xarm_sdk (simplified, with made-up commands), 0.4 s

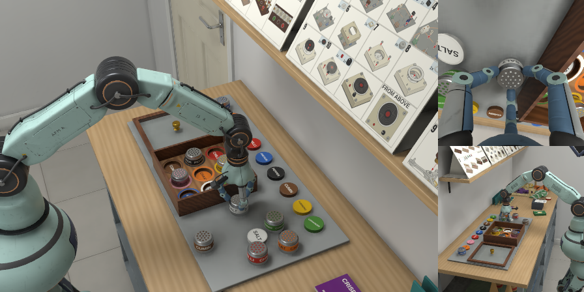R 582 -136 920, -1 1 -100, 17 99 1, 48, tips 0 -32 147, 27 16 147, -28 16 146. Base. Camera 123 -1206 2052, 28 73 -62, 92 -39 -5
arm.set_servo_cartesian([581.6, -135.6, 920.1, 179.6, -0.4, 170.5])
arm.set_gripper_position(286)
arm.move_thumb(0.0, -31.9, 146.6)
arm.move_index(27.5, 15.7, 146.6)
arm.move_middle(-27.7, 16.0, 146.3)
base.move(0.0, 0.0, 0.0)

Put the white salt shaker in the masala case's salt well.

arm.set_servo_cartesian([581.7, -135.8, 919.5, 179.6, -0.5, 170.5])
arm.set_gripper_position(170)
arm.move_thumb(0.0, -14.3, 140.7)
arm.move_index(7.3, 4.2, 137.6)
arm.move_middle(-7.1, 4.5, 137.5)
base.move(0.0, -0.2, 0.0)
